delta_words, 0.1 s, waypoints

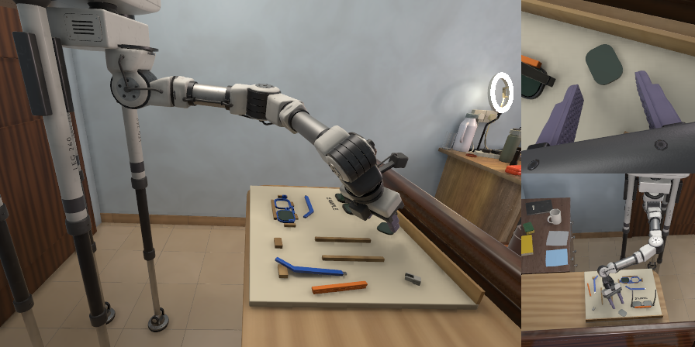R 290 294 523, 56 74 38, 55 1 -84, 54. Base. Camera 348, 2 35 94, 100 -6 0

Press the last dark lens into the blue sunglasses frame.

R right 13 down 6 away 9 ccw 8 B500500500
